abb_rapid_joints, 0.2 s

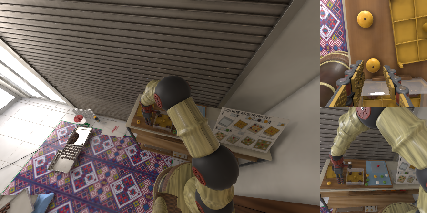R joints -39 27 33 88 -1 34 -45, 468 346 70, -1 -1 -100, 100 -9 -1, 39. Torso joints 301. Base. Camera 36 185 944, 56 9 -83, 15 -99 -1
MoveAbsJ [-39.1,27.0,32.6,88.1,-0.9,33.5,-44.8], vmax, fine, tool0;
g_MoveTo 38.9;
Set_torso [301.4];
Set_base [0.0,0.0,0.0];

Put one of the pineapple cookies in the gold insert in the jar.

MoveAbsJ [-39.0,26.9,32.8,88.3,-0.8,33.0,-45.0], vmax, fine, tool0;
Set_base [0.1,0.1,0.0];
